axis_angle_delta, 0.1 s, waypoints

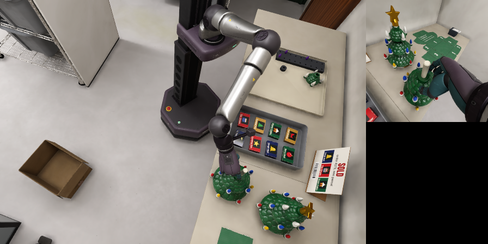R 663 -338 1057, 24 35 -91, 83 -55 1, 27, tips 16 18 124, 16 77 126, 6 44 65, -10 42 57, -22 41 51. Base. Camera 666 -672 1953, -31 28 -91, 58 81 5

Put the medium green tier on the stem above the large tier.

position: -2.5 12.1 -0.8; rotation: -0.13 -0.04 0.99 14.6; gripper: 2.4; thumb: -0.1 0.1 0.0; index: 0.0 -0.5 -0.1; middle: 0.0 0.0 0.6; ring: 0.0 0.0 0.5; little: 0.1 -0.2 0.5
base: 0.0 0.1 0.0
